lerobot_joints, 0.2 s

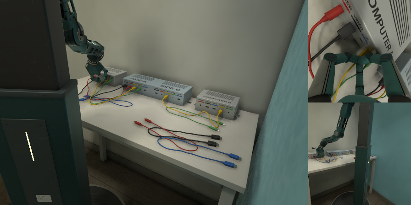R joints 10 14 61 31 -58 63, 537 -64 34, 40 -31 -86, -14 -95 28, 0, tips 0 -10 137, 4 3 133, -9 5 137. Torso joints 841. Base. Camera -635 -319 454, 90 -5 -43, -3 -100 5
{"j1.pos": 9.6, "j2.pos": 14.3, "j3.pos": 60.7, "j4.pos": 30.7, "j5.pos": -57.6, "j6.pos": 63.0, "grip.pos": 0, "thumb_x.pos": 0.0, "thumb_y.pos": -9.8, "thumb_z.pos": 136.7, "index_x.pos": 4.4, "index_y.pos": 2.6, "index_z.pos": 133.2, "middle_x.pos": -8.7, "middle_y.pos": 5.0, "middle_z.pos": 136.8, "t1.pos": 840.5, "forward.pos": 0.0, "left.pos": 0.0, "turn_left.pos": 0.0}

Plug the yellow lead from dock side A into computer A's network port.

{"j1.pos": 10.4, "j2.pos": 17.2, "j3.pos": 56.2, "j4.pos": 31.5, "j5.pos": -55.9, "j6.pos": 60.9, "grip.pos": 4, "thumb_x.pos": 0.0, "thumb_y.pos": 6.2, "thumb_z.pos": 124.2, "index_x.pos": -10.8, "index_y.pos": -6.3, "index_z.pos": 119.1, "middle_x.pos": 11.9, "middle_y.pos": -7.0, "middle_z.pos": 117.5, "t1.pos": 840.3, "forward.pos": 0.0, "left.pos": 0.0, "turn_left.pos": 0.0}
